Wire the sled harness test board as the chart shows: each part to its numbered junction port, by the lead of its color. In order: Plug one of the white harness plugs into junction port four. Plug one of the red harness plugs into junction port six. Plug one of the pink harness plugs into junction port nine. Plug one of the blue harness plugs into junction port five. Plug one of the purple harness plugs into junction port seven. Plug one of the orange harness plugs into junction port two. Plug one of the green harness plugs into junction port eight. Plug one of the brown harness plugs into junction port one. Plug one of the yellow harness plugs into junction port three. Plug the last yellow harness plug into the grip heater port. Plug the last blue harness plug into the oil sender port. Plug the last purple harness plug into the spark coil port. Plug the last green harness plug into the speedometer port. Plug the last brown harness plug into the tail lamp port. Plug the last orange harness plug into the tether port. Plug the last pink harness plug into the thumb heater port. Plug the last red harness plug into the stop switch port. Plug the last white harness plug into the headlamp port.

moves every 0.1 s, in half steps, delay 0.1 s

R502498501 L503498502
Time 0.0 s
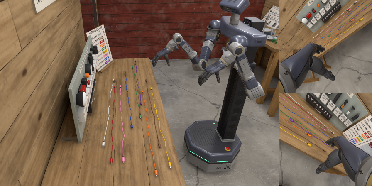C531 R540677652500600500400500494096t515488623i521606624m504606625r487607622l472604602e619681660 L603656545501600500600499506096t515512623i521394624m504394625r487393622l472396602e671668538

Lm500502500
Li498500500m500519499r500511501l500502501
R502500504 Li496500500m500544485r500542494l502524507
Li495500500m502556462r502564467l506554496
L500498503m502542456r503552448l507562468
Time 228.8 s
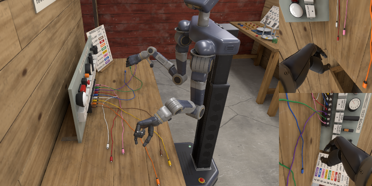C531 R478687677455564562419500441013t515527624i515567625m506543574r490540566l479540559e572690622 L499686447472565429593500463013t515473624i515433625m507456574r490460566l479461560e580690519

R531494574500520500500e466500493
R519496543500512500500
R506498512
hold
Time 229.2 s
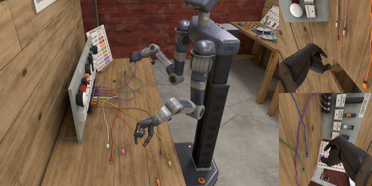C531 R484686690463564567413499451013t515527624i515567625m506543574r490540566l479540559e567690622 L499686447472565429593500463013t515473624i515433625m507456574r490460566l479461560e580690519

hold
hold
hold
B501496500
B505486500
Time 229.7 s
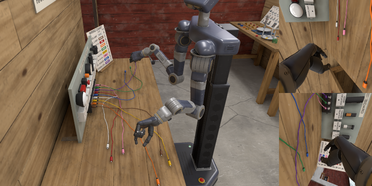C531 R484686690463564567412500452013t515527624i515567625m506543574r490540566l479540559e567690622 L499686447472565429593500463013t515473624i515433625m507456574r490460566l479461560e580690520

B510472500
B514459500
B517451500
B518449499
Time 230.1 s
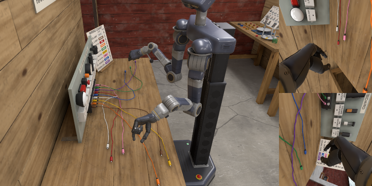C531 R478686703463564567412500452013t515527624i515567625m506543574r490540566l479540559e560690638 L493686460472565429593500463013t515473624i515433625m507456574r490460566l479461560e574690536

B516452499
B513461500
B509474500
B504489500
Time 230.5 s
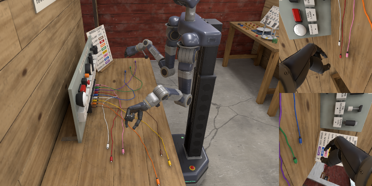C531 R470687724463565567412499452013t515527624i515567625m506543574r490540566l479540559e553690655 L485685481472564429593499463013t515473624i515433625m507456574r490460566l479461560e566690553

hold
hold
hold
hold
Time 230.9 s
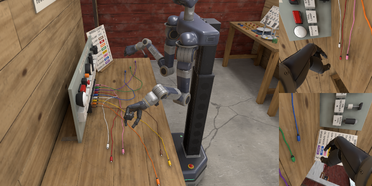C531 R470685723463564567413500452013t515527624i515567625m506543574r490540566l479540559e553690655 L485686480472565429593500463013t515473624i515433625m507456574r490460566l479461560e566690553

R500504507500500500500
hold
hold
hold
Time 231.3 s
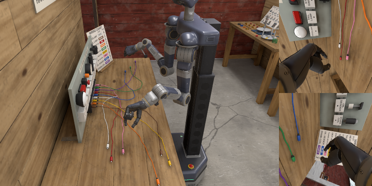C531 R470686724463564567412500452013t515527624i515567625m506543574r490540566l479540559e553690656 L484686482472564429593500463013t515473624i515433625m507456574r490460566l479461560e566690553

hold
L528506485500494500500
L554512469500490500500
L569516458500486500500
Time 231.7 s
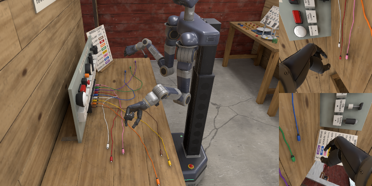C531 R470686724463564567412500452013t515527624i515567625m506543574r490540566l479540559e553690656 L488687479474565428594500466013t515473624i515433625m507456574r490460566l479461560e567690555

L575520453500484500500
L579522450500484500500
L582520450500484500500
L581520452500484500500
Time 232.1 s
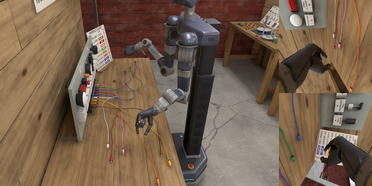C531 R470686724463564567412500452013t515527624i515567625m506543574r490540566l479540559e553690656 L505691468482565426597500477013t515473624i515433625m507456574r490460566l479461560e567690559

L579520450500484500500
L579520450500482500500
L579522450500482500500
L574524454498484499500
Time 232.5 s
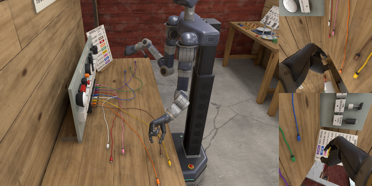C531 R470686724463564567412500452013t515527624i515567625m506543574r490540566l479540559e553690656 L523696457492565424599500489013t515473624i515433625m507456574r490460566l479461560e566690558

L565528460498484499500
L547540472500484500500
L526548484500484500500
L511550495500484500500
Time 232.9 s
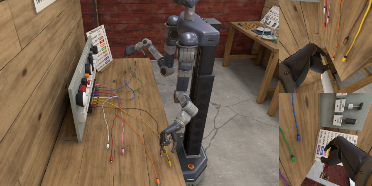C531 R470686724463564567412500452013t515527624i515567625m506543574r490540566l479540559e553690656 L535704449501564424600500501013t515473624i515433625m507456574r490460566l479461560e566690559

L503544500500488500500
L502528501
L502510501498498499500
hold
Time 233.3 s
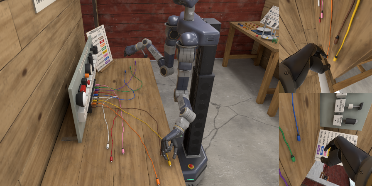C531 R470686724463564567412500452013t515527624i515567625m506543574r490540566l479540559e553690656 L536712448506564424600500508013t515473624i515433625m507456574r490460566l479461560e566690562

hold
hold
L502514501500498503500
L501528498
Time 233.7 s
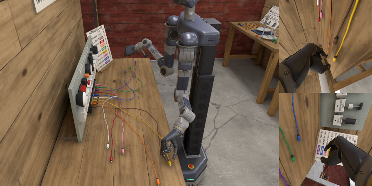C531 R470686724463564567412500452013t515527624i515567625m506543574r490540566l479540559e553690656 L536713449507564424600500509013t515473624i515433625m507456574r490460566l479461560e566690562

L501532498500498500500
L503528500
L502522501
L502514501
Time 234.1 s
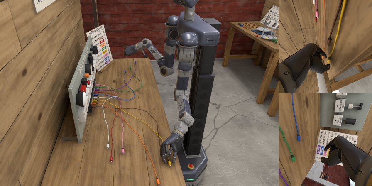C531 R470686724463564567412500452013t515527624i515567625m506543574r490540566l479540559e553690656 L536720448508564424599500510013t515473624i515433625m507456574r490460566l479461560e566690563

L502508501
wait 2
Lt500497500i500503500
Lt500496500
Li500504500
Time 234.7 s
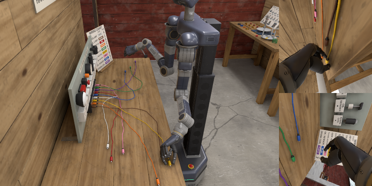C531 R470686724463564567412500452013t515527624i515567625m506543574r490540566l479540559e553690656 L536721448508564424599500510011t515472624i515434625m507456574r490460566l479461560e566690563

Lt500496500i500504500
Li500505500
Lt500497500i500505500
Lt500497500i501506500
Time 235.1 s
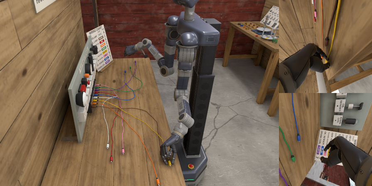C531 R470686724463564567412500452013t515527624i515567625m506543574r490540566l479540559e553690656 L536721448508564424599500510005t515467624i515439626m507456574r490460566l479461560e566690563

Lt500496500i501506500
Lt500499500i500503499
Lt501494498i501508497m500500499r500500499l500500499
Lt501488496i502513495m500500497r500500497l500500497
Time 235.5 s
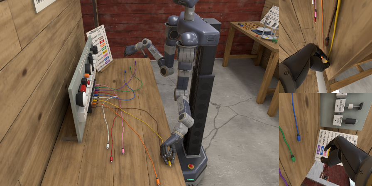C531 R470686724463564567412500452013t515527624i515567625m506543574r490540566l479540559e553690656 L536721448508564424599500510003t515467625i516441626m507456574r490460566l479461560e566690563

Lt501491497i501509497l501500497
Lt501494498i501506498m500500497r500500497
Lm500500497r500500497l501499498
Lm500500497l500500498
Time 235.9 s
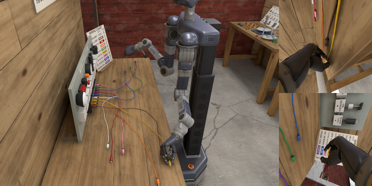C531 R470686724463564567412500452013t515527624i515567625m506543574r490540566l479540559e553690656 L536721448508564424599500510002t515466624i516442626m507456571r490460562l479461557e566690563

Lm500500497r500500497l500500498
Lm500500497r500500497l500500498
hold
Lm500500497r500499498l500499498
L502496501
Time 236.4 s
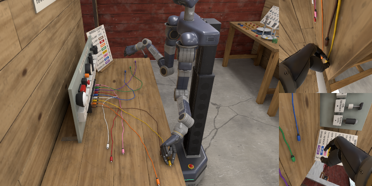C531 R470686724463564567412500452013t515527624i515567625m506543574r490540566l479540559e553690656 L536721448508564424599500510002t515466624i516442625m507456566r490460558l479460553e566690563

L502482501500502500500
L503462500500504500500t501493498r499499499l500499499
L503436500500510500500
L503414500500514500500
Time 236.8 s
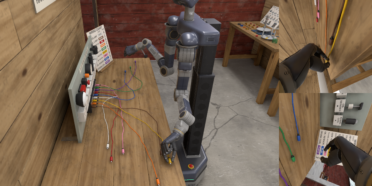C531 R470686724463564567412500452013t515527624i515567625m506543574r490540566l479540559e553690656 L536712448505564423600500506002t515466624i516442625m507456565r490458557l478459552e566690561

L504402501500518500500i501507498r500499500
L502400504500520500500t501491497i501509497m500499499r500499499
L492410519500520500500t501489497i502511496
L482428536502520501500t501488496i502512495r500499499
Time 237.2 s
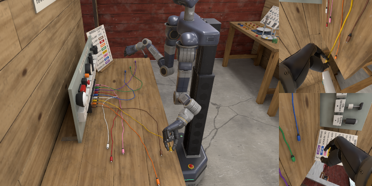C531 R470686724463564567412500452013t515527624i515567625m506543574r490540566l479540559e553690656 L534692450494564423600500492002t515466624i516442625m507455564r490458557l478459552e564690552

L467452560502520501500t501487496i502514495m500500499
L456470579500522500500t502485495i503515495l500500499
L451480587500522500500
L449482589500520500500
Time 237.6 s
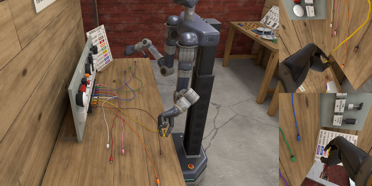C531 R470686724463564567412500452013t515527624i515567625m506543574r490540566l479540559e553690656 L525684466482564425597500476002t515466624i517443626m507455563r490457556l478459551e565690558

L448484591500520500500
L448484591502522501500
L449484589502522501500
L449484589500520500500e513492541
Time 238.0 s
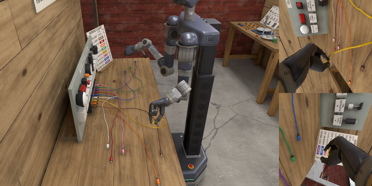C531 R470686724463564567412500452013t515527624i515567625m506543574r490540566l479540559e553690656 L513680487470564429592500461002t515466624i517443626m507455563r490457556l478459551e569689568

L449482589500520500500t502490497i500510496e512492538
L449482589502520501500t501494499i499505498
L449484589502522501500t502494498l501500501
L451484587500522500500
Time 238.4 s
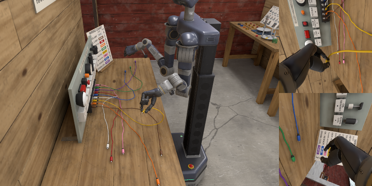C531 R470686724463564567412500452013t515527624i515567625m506543574r490540566l479540559e553690656 L501676507460564435585500447003t515466624i516442625m507455563r490457556l478459551e573687575

L448484588500522500500m500500501r500500501
L448484588502520501500
L448484588500520503500t501493498i501507497
L448488588500522503500i501506498
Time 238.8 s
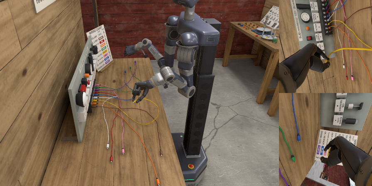C531 R470686724463564567412500452013t515527624i515567625m506543574r490540566l479540559e553690656 L489673527450564442576500435002t516466624i516442625m507455564r490457557l478459552e578687572

L449494589500522500500
L448498591500522500500t500493498i501507498
L447500590502520501500i501507498
L448500588502520501500
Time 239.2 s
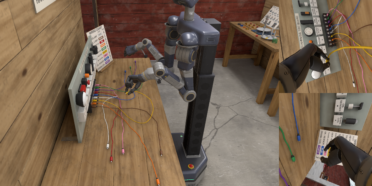C531 R470686724463564567412500452013t515527624i515567625m506543574r490540566l479540559e553690656 L476673548441564451564500423002t516466624i516442625m507455564r490457557l478459552e576689562

L448500588502522501500t501491498i501509497m500500499r500500499
L447502590502522501500t501490497i502511496
L447502590500522500500t501488497i502512496l500500499e426496431
L448500588500522500500t501487496i502514495e417488434
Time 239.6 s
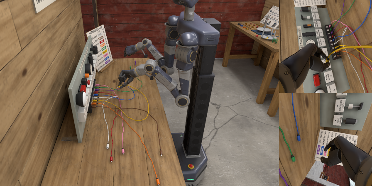C531 R470686724463564567412500452013t515527624i515567625m506543574r490540566l479540559e553690656 L464673568434564460551499414002t515466624i516442625m507455563r490457556l478459551e562689547

L448500588502522501500t502485495i503515495e415482447
L448500591502522501500e413476463
L448500591502522501500e414472476
L448500588502520501500e416468487
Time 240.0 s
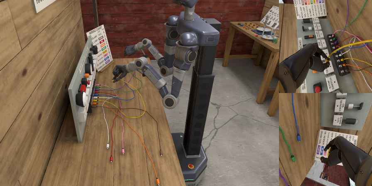C531 R470686724463564567412500452013t515527624i515567625m506543574r490540566l479540559e553690656 L452674589429564471537499407001t516465624i517442626m507455563r490457556l478459551e542684538

L446500587502520501500
L446500587502522501500
L446502584502522501500
L444504576502522501500
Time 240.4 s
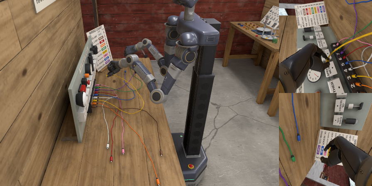C531 R470686724463564567412500452013t515527624i515567625m506543574r490540566l479540559e553690656 L439674609425564482522499403001t516465624i517442626m507455563r490457556l478459551e524676540

L442508557503522500500
L442512537503518500500
L449512520503512502500
L461512510503508502500
